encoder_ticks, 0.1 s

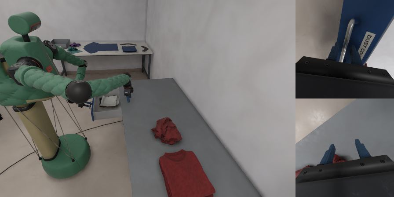R joints 101 45 -114 107 87 -69 79, 770 -206 1031, 10 1 -99, 29 96 3, 59. L joints 35 51 -121 123 -47 -91 29, 349 217 675, 88 1 -48, 48 0 88, 32. Torso joints 783. Base. Camera 661 -1279 1814, 20 79 -58, 98 -21 5
3193,2562,754,3269,3038,1261,2947,59,2450,2623,668,3446,1508,1017,2378,32,783,0,0,2048

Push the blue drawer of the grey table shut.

3193,2562,754,3268,3038,1261,2947,59,2450,2623,668,3446,1509,1017,2378,0,783,0,0,2048
